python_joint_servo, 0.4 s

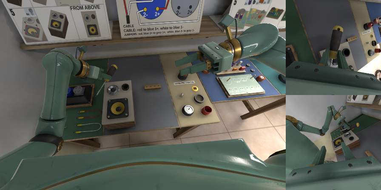R joints 46 70 -41 122 -62 65 -63, 373 -155 340, -3 94 -34, 95 -7 -29, 50. L joints 28 17 -12 113 83 -118 -137, 497 151 175, 35 -47 -81, -49 -83 27, 26. Torso joints 357. Base. Head -5 59. Camera 126 -6 596, 51 -4 -86, -9 -100 0
right.servo_j([0.805, 1.223, -0.714, 2.131, -1.083, 1.127, -1.095])
right.gripper.move(0.050)
left.servo_j([0.480, 0.301, -0.212, 1.964, 1.455, -2.060, -2.384])
left.gripper.move(0.026)
torso.move(0.357)
base.move(0.000, 0.000, 0.000)
head.move(-0.085, 1.036)

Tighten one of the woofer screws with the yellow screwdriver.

right.servo_j([0.804, 1.223, -0.714, 2.131, -1.084, 1.126, -1.095])
left.servo_j([0.696, 0.321, -0.446, 2.033, 1.927, -2.253, -2.270])
left.gripper.move(0.000)
